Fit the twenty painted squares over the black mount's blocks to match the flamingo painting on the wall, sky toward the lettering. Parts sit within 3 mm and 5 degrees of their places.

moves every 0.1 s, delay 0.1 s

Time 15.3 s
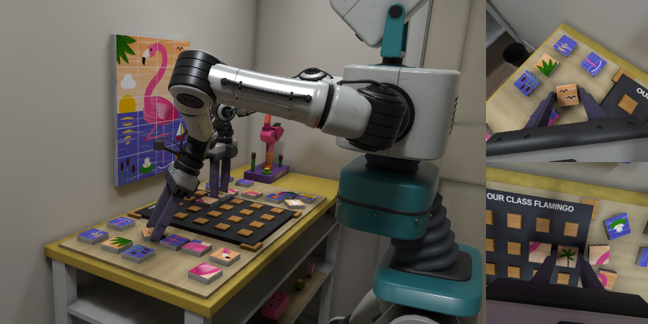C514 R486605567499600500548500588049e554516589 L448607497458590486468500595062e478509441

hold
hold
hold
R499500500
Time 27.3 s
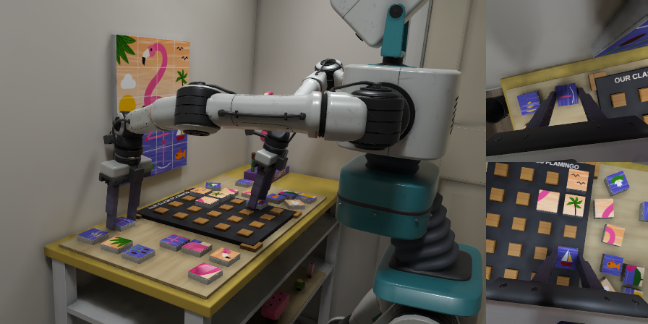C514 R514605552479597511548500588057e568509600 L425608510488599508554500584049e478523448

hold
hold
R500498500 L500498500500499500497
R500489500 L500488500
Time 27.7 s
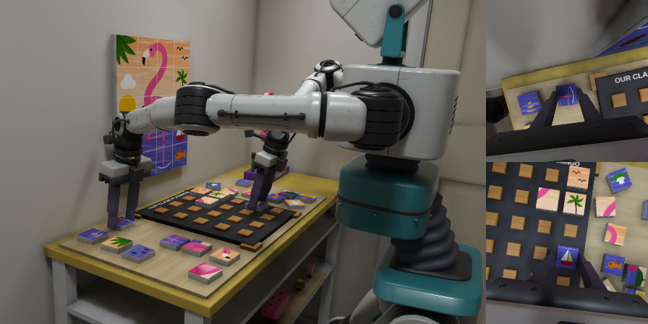C514 R514605552479597511548500588055e568509600 L425608510488599508554500584048e478523448

R499481501 L501478501500501500500
R499481507500504499500 L509478502500505500500
R499486514500509498509 L520485503499509500500
R498490521499514498500 L530489506500513500500
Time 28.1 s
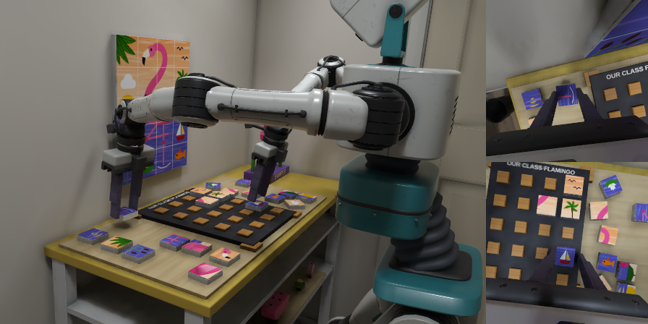C514 R514598554480597512552500586055e570506601 L428600511488599508558500582048e478519446

R497493525498517498500 L536492507500516499500
R497494527498518498500 L539493507500517499500e499489488
R497495527499518498500e507497503 L539494507500518499500
R497497527499518498500e508497504 L539495507500518499500
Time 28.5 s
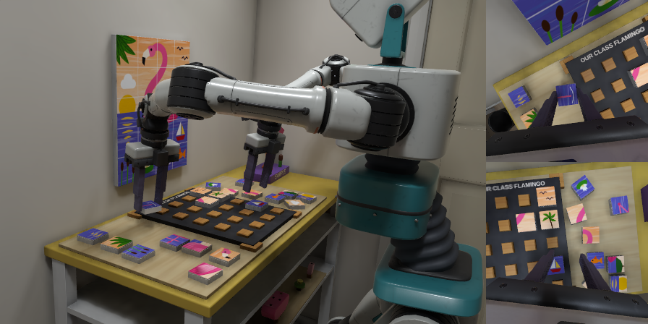C514 R512595566488598513574500567064e575504603 L446596515491599511578500562048e477513438

R497498526498518498500e507500504 L539496508500517500500
R498499527498518499500 L539497507500517500500
R497499527498518499500 L539498507499518499500
R497499526498518499500 L539498508499518499500
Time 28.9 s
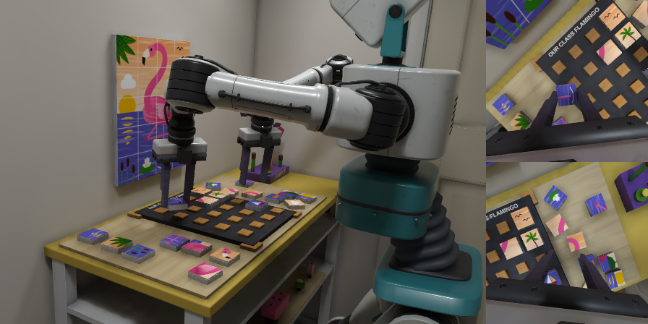C514 R511594578494599513590500544064e578505605 L463595518494599513592501539048e477511437

R497499527498518499500 L539498508500517499500
R497500527498517499500 L539498507500517499500
R497500526497517499500 L539499507500518499500e501497506
R497501526497518500500 L539500507500518500500e502496511
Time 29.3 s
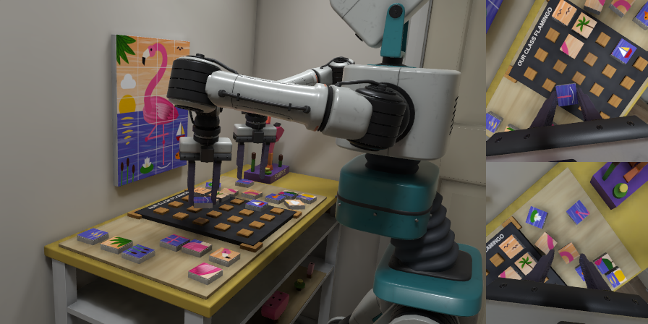C514 R510594588498599510598500522064e579506606 L479594521497599514599500517048e477511438

R497502527498518500500 L539500507500517500500e502498511
R497502527498518500500 L539501507500517499500e502500513
R497502527498517500500 L539501508500517499500e503499516
R497503526498517501500 L539502508500517499500
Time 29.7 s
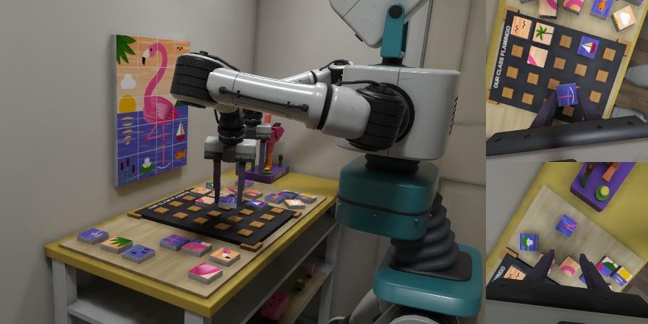C514 R508595600501600506600500494064e580509607 L496594524501599514599500490048e478510443

R497504526498518501500 L539503507500518499500
R497505527498518501500 L539504507500518500500
R497507526498517501500 L538506507500517500500
R497509521498514501500 L532508506500514499500
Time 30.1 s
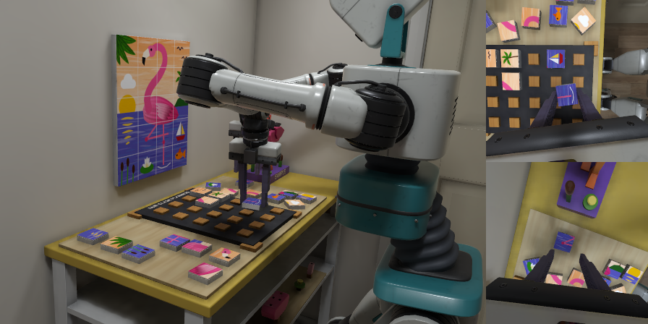C514 R507597613501600501593500464064e579512607 L515596528505599513592500461048e481511454

R498511516499510501500 L523510505500510499500
R499512508500506501500 L512512502500505500500
R500512503 L504512500
R500508500500500500500 L501507500
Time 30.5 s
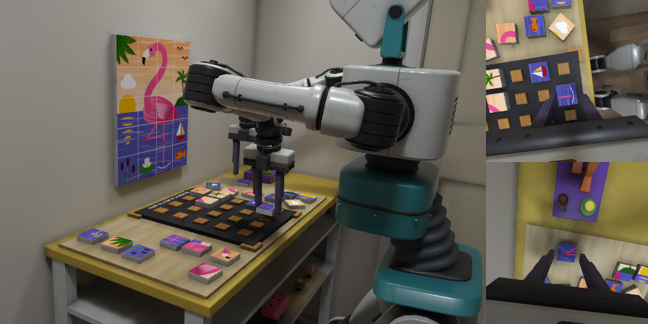C514 R507602618500600500589500455064e578516607 L522601529506599512588500452048e482514458

hold
L500500500
hold
R500501500 L499501500501500500496
R500505500 L499503500501500500508
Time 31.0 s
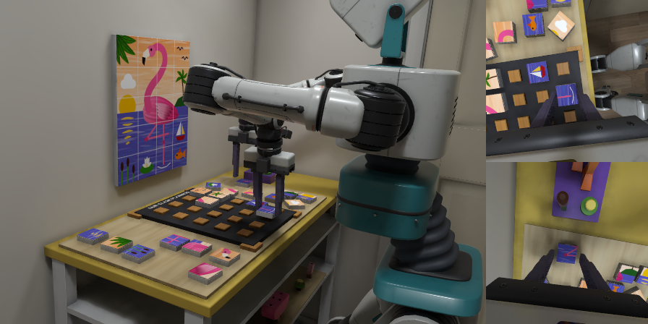C514 R506603617500600500589500455064e578516607 L522601529507599512588500452048e482515458

R499509500 L499505500
R499512500 L499508500e500502501
R500512500 L499510500e500503501
R500508500 L499508500500500500500e501502502
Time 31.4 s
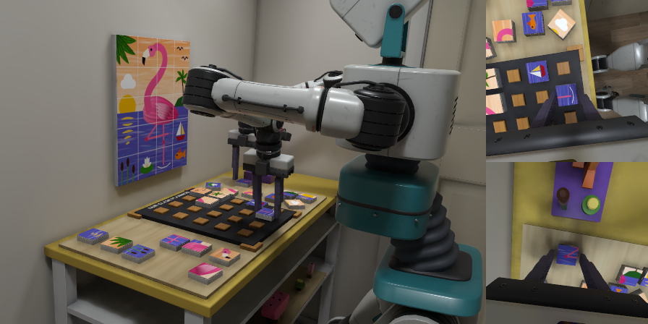C514 R506606618500600500589500455064e577517606 L521603529507599513588500452048e482515458

Re499498499
R500500500500499500482 L499507500500500500510
L499506499500500500506
hold
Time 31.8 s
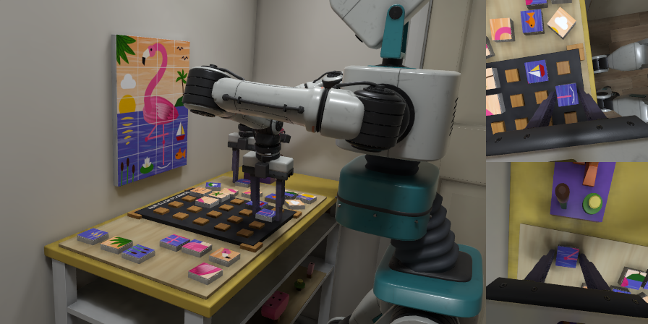C514 R506609617500600500590500456064e577517606 L521606529507599513588500452059e482516458

L500499500
hold
hold
R500498500 L500498500
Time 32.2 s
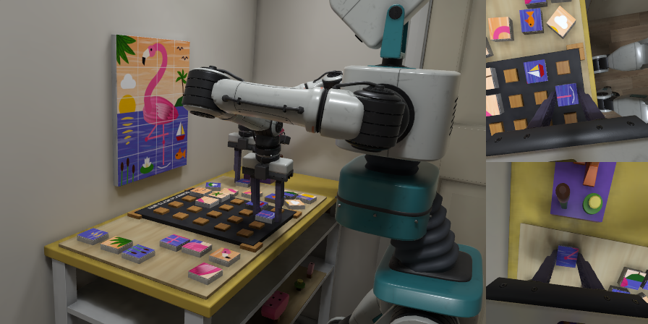C514 R506608617500600500590500456049e577517606 L521606529507599513588500452055e482516458

R500489500500500500497 L500489500
R499479499 L499480499500499500500
R499479490500496500500 L493481494499495500500
R498484480500491500500 L484486488499491501509
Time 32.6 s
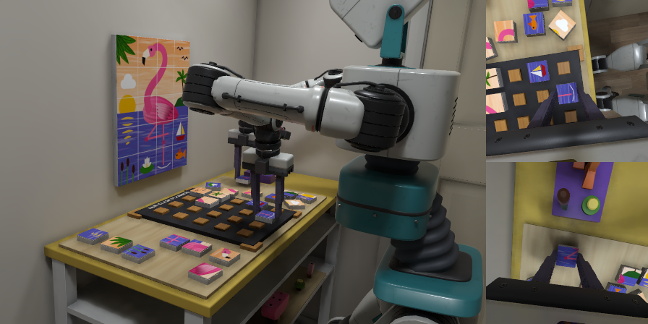C514 R506602617500600500590500456048e578514607 L521600529507599513588500453055e481512456

R498489471500486499500 L476490482499487501500
R497491465500483500500 L472493477498483500500
R496493461500482500500 L469495475498482500500
R496494461500482500500 L469496476498482500500e496493472
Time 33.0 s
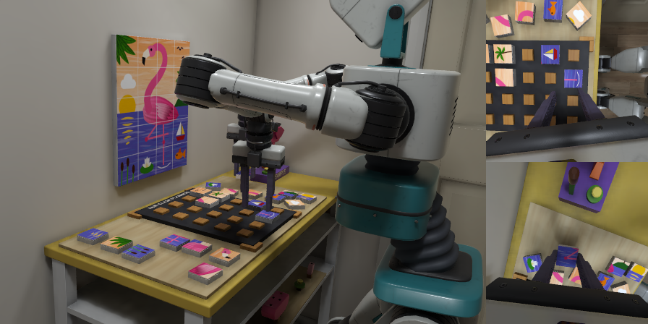C514 R505598605500600500597500474048e578512606 L511596522504599512596500471063e479510447

R497495462500483500500 L470497476498482500500e497494472
R497496462499483500500 L470497476498483501500e498495473
R497497461499482499500 L469498476498483501500e499497473
R497497461500482499500 L469499476498482500500e500499474
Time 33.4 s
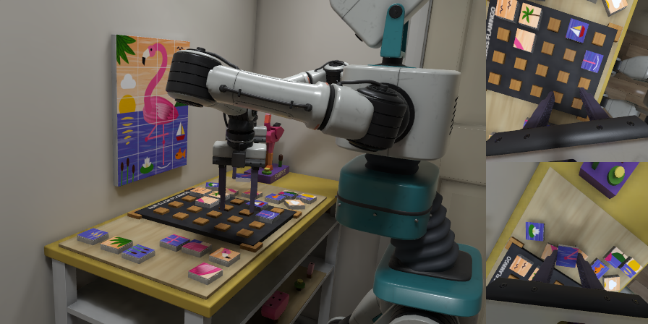C514 R504595586500600500600500504048e574509604 L496594509500599510600500501064e477508431

R496498462500482500500 L469500476498482500500e501499476
R496498462499482500500 L469499476498482500500
R497499462499483500500 L470500476498482499500
R497499462500483500500 L470501476498482499500
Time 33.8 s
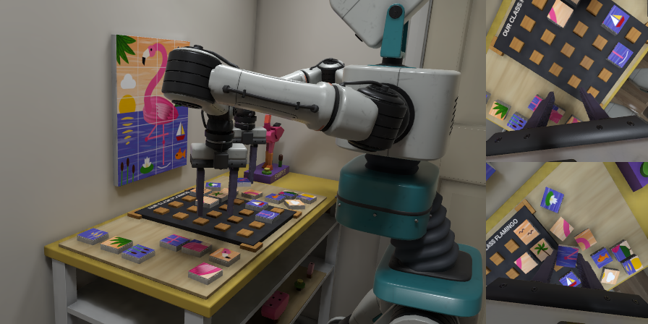C514 R502595569500600500595500532048e567508599 L483594499498600507596500528064e478508420

R496499462500482500500 L470501476498482500500
R497500461499482500500 L470501476498482500500
R497501461499482500500 L469502476498483499500e503500486
R497501462500482500500 L469503476498483499500e503499488
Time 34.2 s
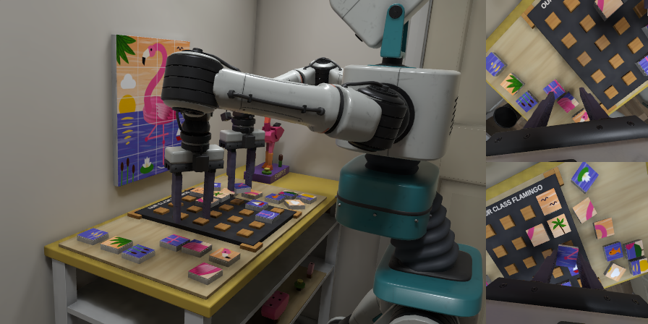C514 R501594552500600500583500556048e559508593 L469594488498600504584499554064e479509412

R497502462500483500500 L469503476498482500500
R497503462499483500500 L470504476499482499500
R496504462499482500500 L470506476499482499500
R496505463500483500500e481501476 L470507476498483499500
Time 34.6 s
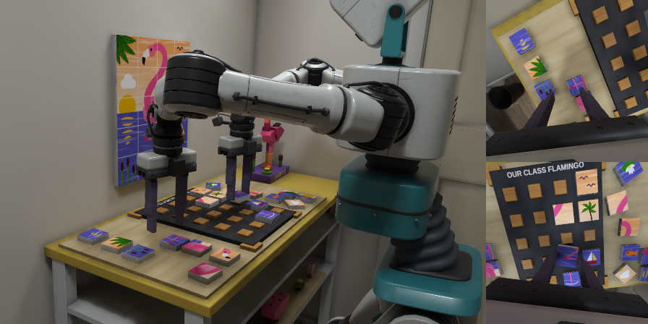C514 R500595535500600500564500576048e551510584 L456596477499600502567499575064e481511407

R497507469500486500500 L475509480499486500500
R498509477500490500500 L482511486499489500500
R499512488499494500500 L491512493499494500500
R500513497 L497512498e499500503
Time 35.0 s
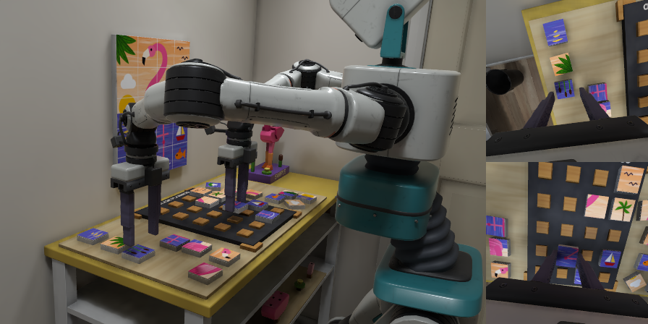C514 R499599522501600500548499588048e545512577 L446600469500600500551500586064e481514406

R500508500500500501500 L500507500e500500500
hold
hold
hold
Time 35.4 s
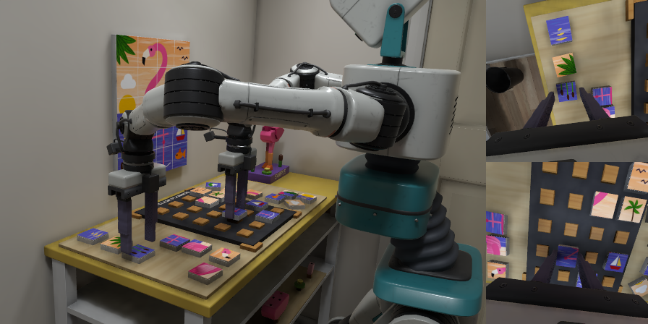C514 R499602522500600500548500588048e545512577 L446603469500600500550500586064e481514406

R501503500500500500496 L500505501
R502506499500501500508 L500510501
R501509499 L501513500
R500510500 L500512500501500501500
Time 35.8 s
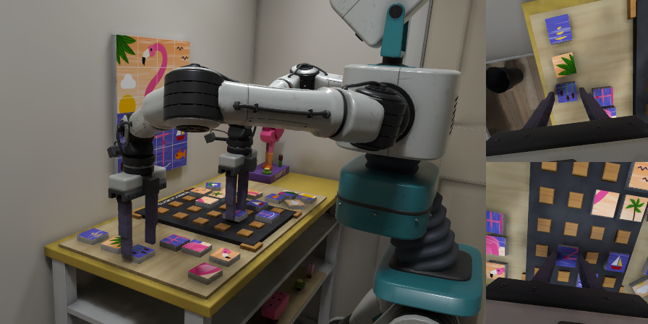C514 R499604522500600500548500587048e545513577 L446606469500600500550500586064e480515407

R500508500 L500508500
R500508500
R500507500500500500500
R500506500500500500510 L500500500500500500482
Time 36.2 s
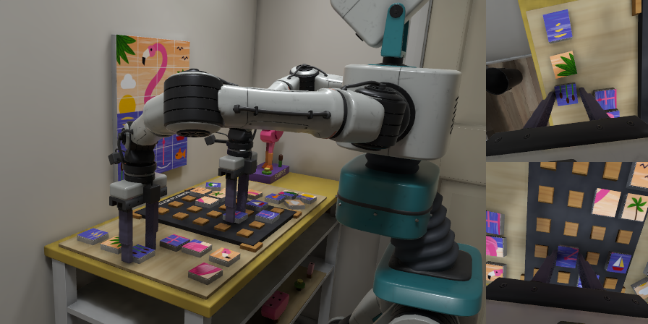C514 R499605522500600501548500588048e545514577 L446608469499600501550500586064e480516406

R500505500499500500507
R500501500
hold
hold
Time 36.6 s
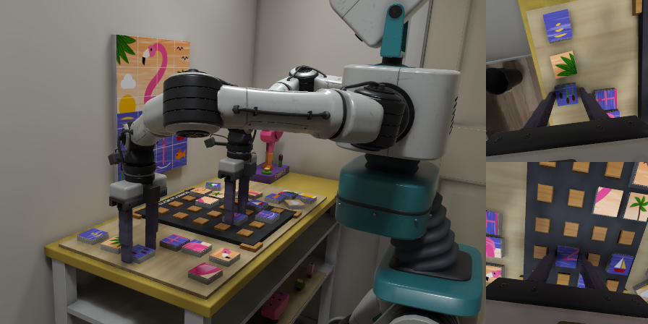C514 R499606522500600500548500588058e545515577 L446608469499600501550500586050e480516406

hold
R500498500 L500498500
R500489500 L500488500500500500496
R500480500501501500500 L500479500500501500500
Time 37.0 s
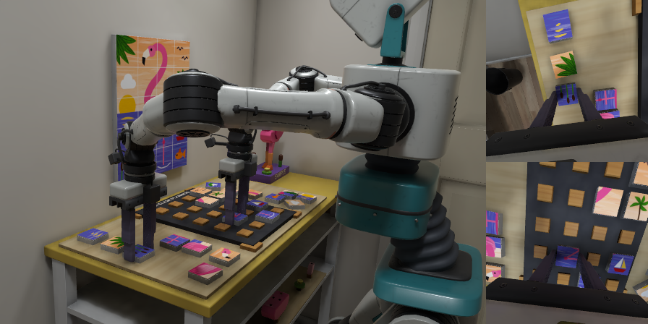C514 R499605522500600500548500588055e545514577 L446608469499600500550500586048e480515406

R503482502501504500500 L503481502500505499500e501489500
R505489505500507501509 L507487504500510499500e501491500
R507493508500511501500 L510492506499514500500
R509493509501514501500 L512494506499517500500
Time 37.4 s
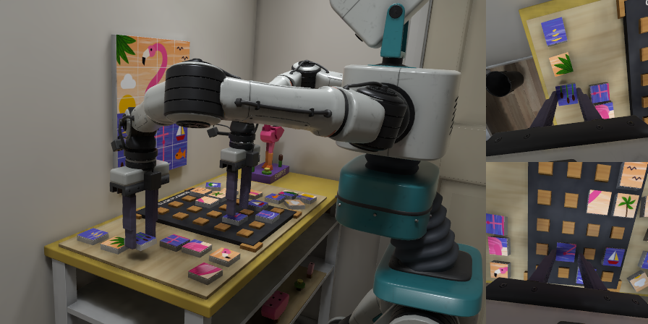C514 R501599524498600501555500584055e548509580 L448600470500600501559500581048e481512405

R510495509501515501500 L512495506500519500500
R510496510501515501500 L512495506500519500500
R510497510501515500500 L513496506500519500500
R510498509501514500500 L513497507500519499500
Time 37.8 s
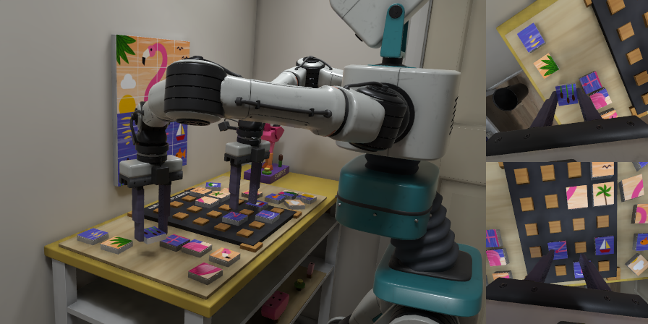C514 R504596527497600502571500571064e550507583 L453598473499600500577500563048e481512405

R510498509501514501500 L513497507500519499500
R510497510502515501500 L513497507500519500500e500497501
R510497509502515500500 L513497506500519500500e500495502
R510498509501514500500 L513498506500519500500
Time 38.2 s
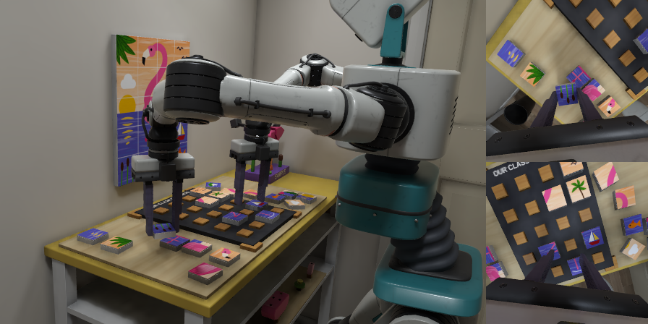C514 R509595532497600505586500551064e554504587 L459597476500600500594500534048e481510406

R510499509501514500500 L512499506500519500500
R510499510501515500500 L513498507500519499500
R510499510502515500500e506493504 L513498507500518499500
R510499509502514500500e506492504 L513498507500518500500
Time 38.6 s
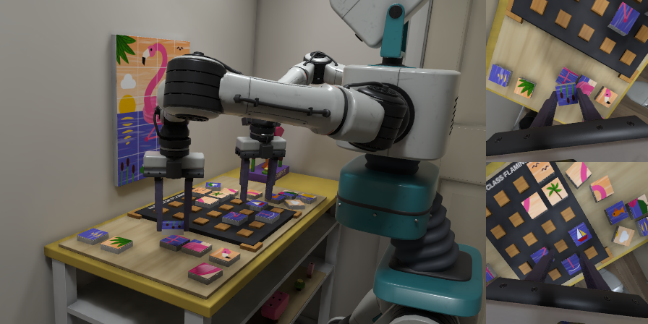C514 R514595536498600508595500530064e557502589 L465596479500600500600500506048e480510408

R510499509501514500500 L512498506500519500500
R510499509501515500500 L513499506500519500500
R510499509502515500500 L513500506500519500500
R510499509502515500500 L512499506500519500500
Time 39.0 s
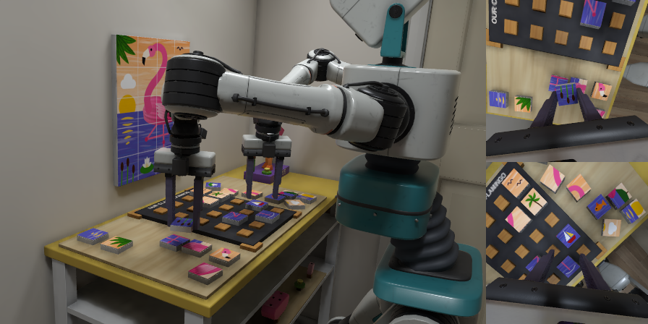C514 R518594540499599510600500508064e560501591 L471595482500600500597500477048e480510410

R510500510502514500500 L512498507500519500500e499496505
R510500510501514500500 L513499507500519500500e499496506
R509500509501515500500 L513499507500519500500e499498505
R510500509502515499500 L513499506500519499500e499499505
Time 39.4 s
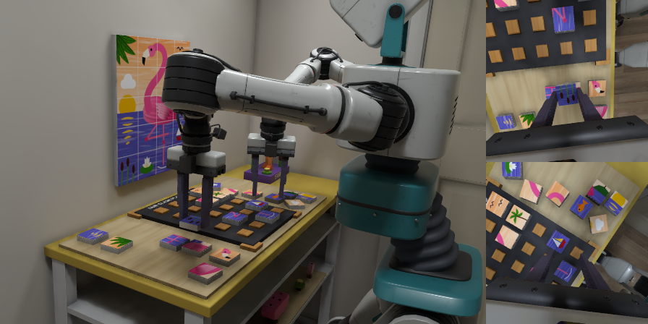C514 R522594545501599512599500485064e563500594 L476595485500600500586500449048e479509412

R510500509502514499500 L512499506500519499500
R510500509501514499500 L512500507501518500500
R510500510501515499500 L513500507500518500500
R510500510502515499500 L513500506500519500500
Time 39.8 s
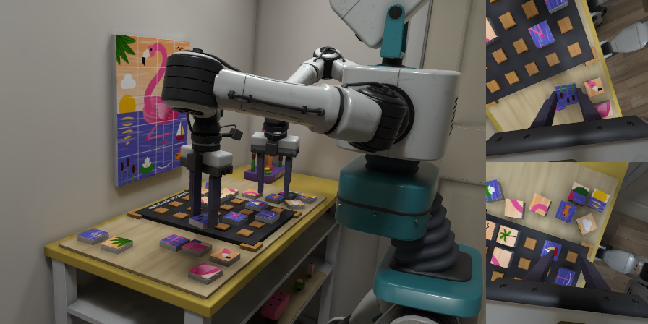C514 R527594549506599513593500463064e565499596 L482594488500600500568500427048e479509415

R510500509502514499500 L513500506500519500500
R510500509501514499500e507496504 L513500506500519500500
R510501509501515500500 L513500507500519500500
R509501509501515500500 L512500507500519500500
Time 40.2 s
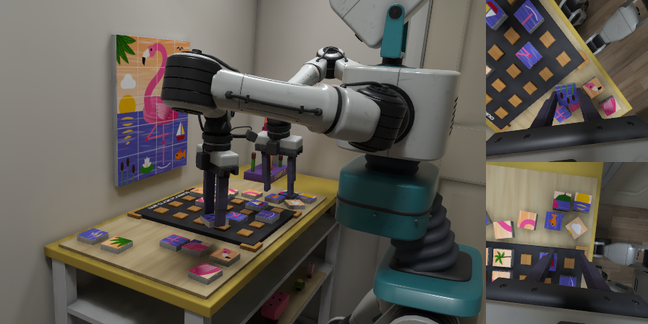C514 R531594552510599514584499446064e568499597 L487594490500600500547500412048e478509418

R509501509501514499500 L512501506500519500500
R510501510501514498500 L513501506500519500500e499498508
R510502510501515498500 L513501506500519500500e499497508
R510502510501515499500 L513501507500519500500e499499510
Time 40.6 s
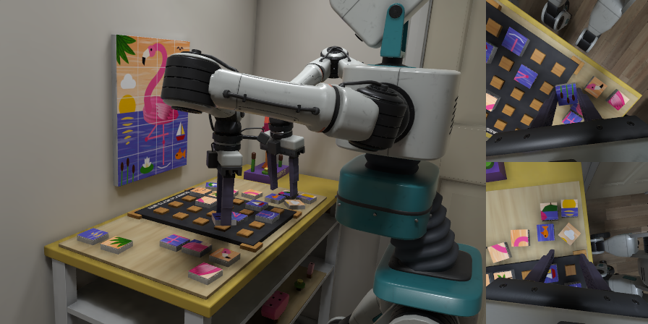C514 R536595557515598512567499426064e572499600 L493595493500600500515500401048e478509423

R510502509501515499500 L513502507500518499500e499500509
R510502509501515499500 L513502506500518499500
R510503509501514498500 L512502506501519500500
R510503509501514498500 L512502507501519500500
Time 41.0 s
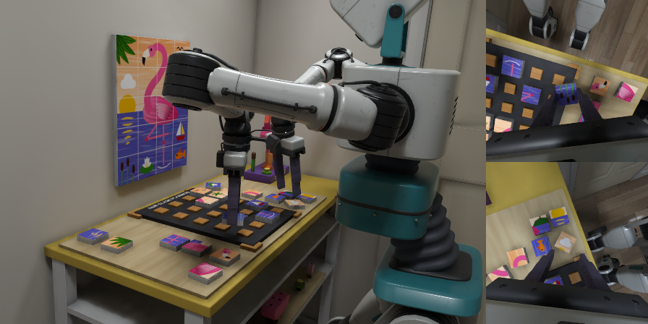C514 R540596561519598510548500412064e577500603 L499595496500600500486500401048e477509427

R510504509501514499500 L512503507500519500500
R509505509501514499500 L513505506500518500500
R508507508501512499500 L511506505500515500500
R506508506500509499500 L507508504500511500500
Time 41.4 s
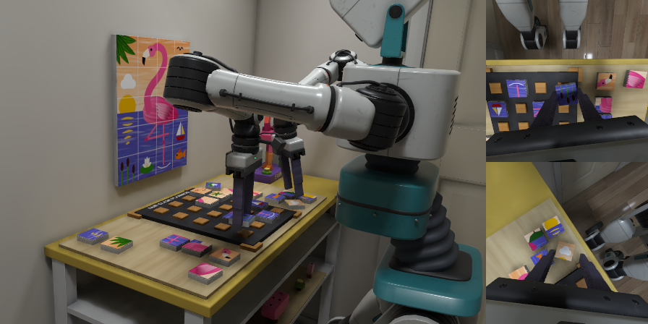C514 R544598565523597507528500404064e581501606 L504597499500600500459500409048e477511432

R503510503 L504511502500506500500
R501512501 L501512500
R500508500 L500507500
L500502500
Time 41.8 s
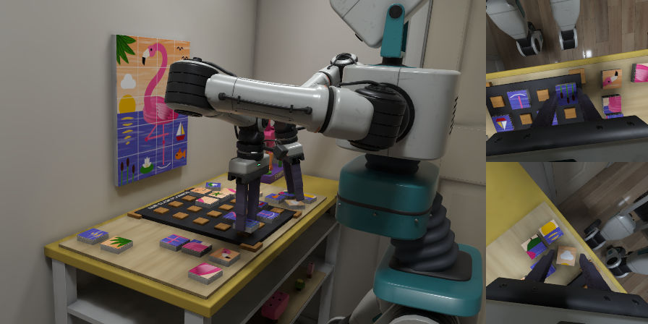C514 R545602566524597505523499403064e581504606 L506602500500600500452500412048e477513434

hold
hold
R499505500500501500500 L499503501
R499510500e494501498 L498506502e501500502
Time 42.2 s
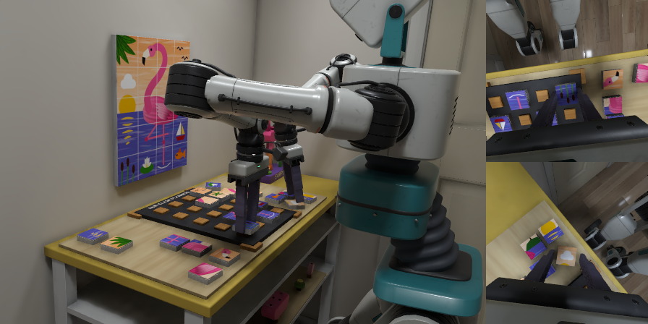C514 R545603566523597505523500403064e581504606 L505602500500600500452500412048e477513434

R500513500e493503497 L499509501
R500512499501500500500 L499510500
R500508499 L500508500
hold
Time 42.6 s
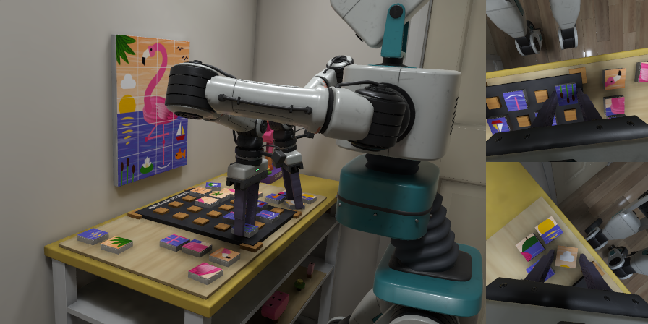C514 R545608566524597506522500403064e579505605 L505604500500600500452500412048e477514435

hold
R500500501499500500482 L500507500500500500510
L500507500500500499508
hold
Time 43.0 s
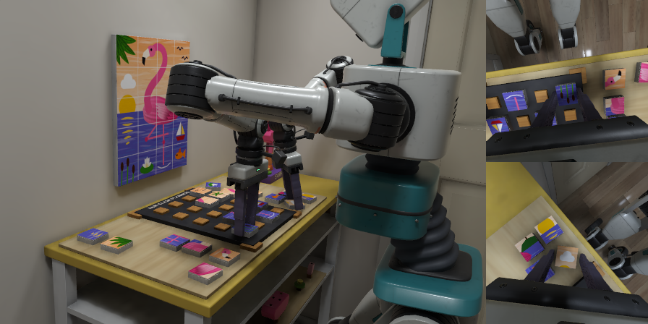C514 R545608566524597505522500403064e579506605 L505604500500600500452499412047e477514435

hold
L500505500501500500500
hold
R500498500 L501497500
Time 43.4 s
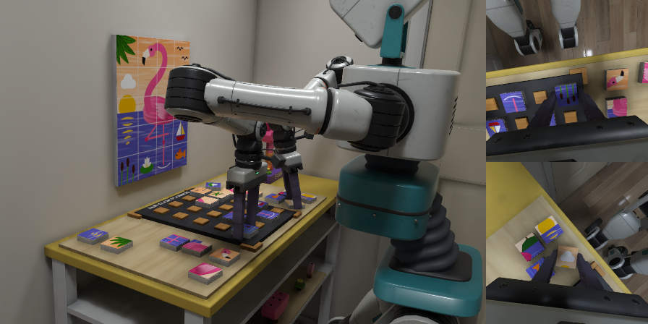C514 R545608566524597505522500403049e579506606 L505606500500600500452500412055e477515435

R500488500 L500489500
R499479499500499500497 L499480500
R494480497501495500500 L495481499
R489487494501491500500 L490488497500500500509
